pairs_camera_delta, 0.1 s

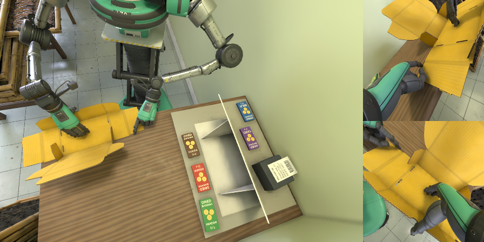R -454 -3 746, -16 7 98, 44 90 1, 96, tips 14 -14 122, 21 105 124, 5 102 126, -12 107 122, -28 104 102. L -189 12 823, -18 55 81, 30 -76 58, 0, tips 33 -78 94, 28 -115 119, 5 -40 64, -10 -38 59, -22 -37 54. Base. Camera 1606, 12 -41 -91

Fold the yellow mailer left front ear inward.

R: position x=-3 y=+1 z=+7 rotation rx=+1.8 ry=-0.4 rz=+0.5 grip=-1 thumb thumb_x=+1 thumb_y=+2 thumb_z=+1 index index_x=+0 index_y=+1 index_z=-1 middle middle_x=-2 middle_y=+10 middle_z=-1 ring ring_x=+0 ring_y=+0 ring_z=+1 little little_x=+0 little_y=+0 little_z=+0 | L: position x=-6 y=-13 z=+7 rotation rx=+0.5 ry=-0.6 rz=-2.4 thumb thumb_x=+0 thumb_y=+0 thumb_z=+0 index index_x=+2 index_y=+8 index_z=+3 middle middle_x=+0 middle_y=+0 middle_z=+0 ring ring_x=+0 ring_y=+0 ring_z=+0 little little_x=+0 little_y=+0 little_z=+1 | base forward=+0 left=+0 turn_left=+0.0
